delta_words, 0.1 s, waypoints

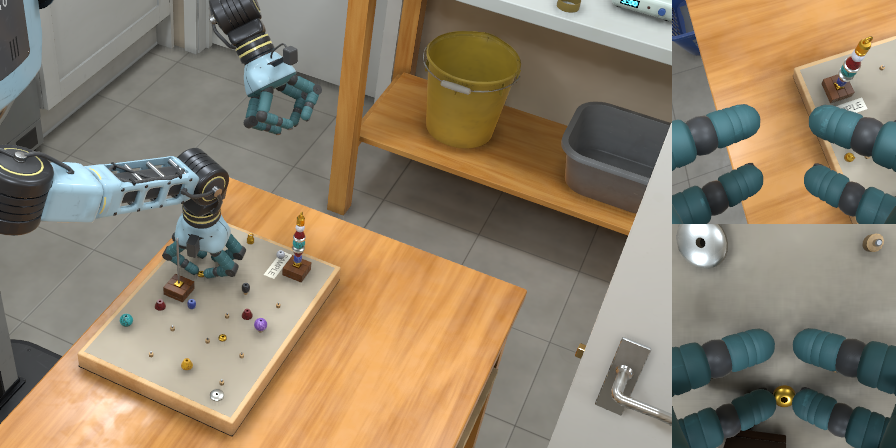R -121 1179 1179, 2 99 10, 97 0 -26, 8, tips 19 -12 109, 19 12 109, -19 12 109, -19 -12 109. L 15 983 1315, 50 71 -50, -71 0 -70, 22, tips 19 19 109, 19 -19 109, -19 -19 109, -19 19 109. Base. Camera 2086, 6 67 74, 100 -8 0

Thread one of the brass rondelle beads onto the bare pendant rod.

R right 0 cw 1 close 8t500505500i500495500m500495500r500505500 L right 0 close 1t500499500i500500500m500500500r500500500 B500500500
